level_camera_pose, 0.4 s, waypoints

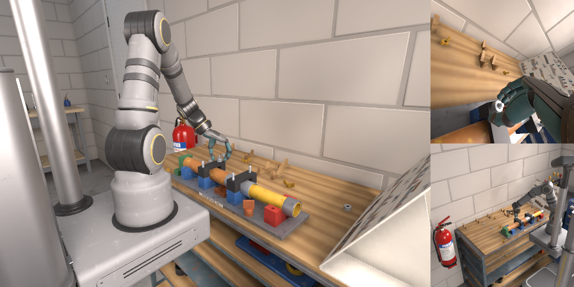R 7 291 801, 0 100 -2, 99 0 -14, 31, tips 12 15 105, 18 59 105, 3 59 105. Base. Camera 411, -1 28 96, 100 4 0
R502573450500600498599500486031t500500500i500500500m500500500 B500500500

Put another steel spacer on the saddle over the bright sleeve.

R505569485500600499599500514036t500501500i500504500m500504500
